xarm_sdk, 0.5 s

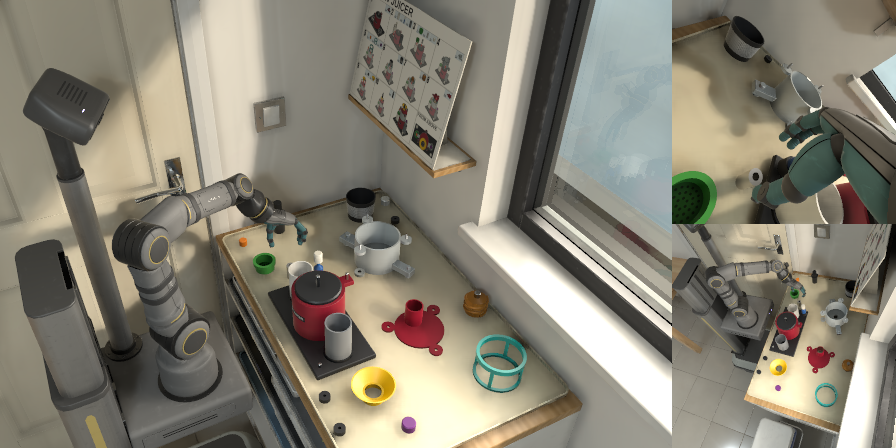R 381 162 116, 1 0 -100, 97 -23 1, 58, tips 13 4 105, 18 75 106, 3 74 105. Base. Camera -72 -1032 1177, 35 70 -62, 89 -45 0
arm.set_servo_cartesian([380.9, 162.1, 115.9, 179.2, -0.1, 76.5])
arm.set_gripper_position(608)
arm.move_thumb(13.0, 4.3, 104.6)
arm.move_index(17.8, 74.7, 105.8)
arm.move_middle(3.1, 74.3, 105.1)
base.move(0.0, 0.0, 0.0)

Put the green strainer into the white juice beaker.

arm.set_servo_cartesian([335.3, 207.1, 59.4, 179.8, -0.1, 79.2])
arm.set_gripper_position(615)
arm.move_thumb(13.1, 4.4, 104.7)
arm.move_index(17.8, 74.9, 105.8)
arm.move_middle(3.2, 74.6, 105.1)
base.move(-0.1, 0.0, 0.0)
